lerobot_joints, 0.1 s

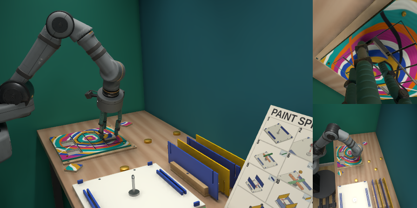R joints -22 39 32 114 18 55 -57, 529 82 44, -1 41 -91, 1 -91 -41, 56. Torso joints 683. Base. Camera 138 -1195 522, 42 87 -27, 89 -45 -5
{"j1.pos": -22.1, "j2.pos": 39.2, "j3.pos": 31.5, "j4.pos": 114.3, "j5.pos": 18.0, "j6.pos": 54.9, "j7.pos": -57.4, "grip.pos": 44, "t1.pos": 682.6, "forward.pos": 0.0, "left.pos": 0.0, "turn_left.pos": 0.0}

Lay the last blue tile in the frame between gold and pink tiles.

{"j1.pos": -22.2, "j2.pos": 39.3, "j3.pos": 32.2, "j4.pos": 114.3, "j5.pos": 18.5, "j6.pos": 54.1, "j7.pos": -58.0, "grip.pos": 42, "t1.pos": 682.7, "forward.pos": 0.0, "left.pos": -0.1, "turn_left.pos": 0.0}
